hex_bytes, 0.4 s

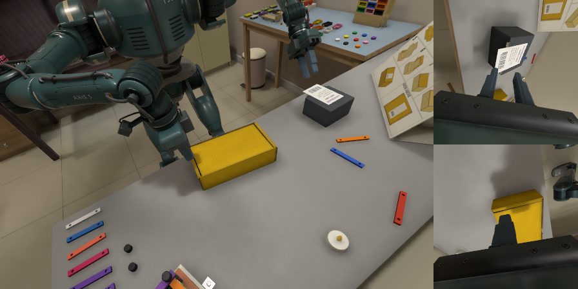R -122 370 331, 15 99 6, -34 -1 94, 0. L 268 375 659, 16 66 -73, 35 -73 -59, 30. Base. Camera 1198, -10 72 69, 99 14 0

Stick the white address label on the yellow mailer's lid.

800800800800800800FFF7E270282B67B7D187EBA0800800800
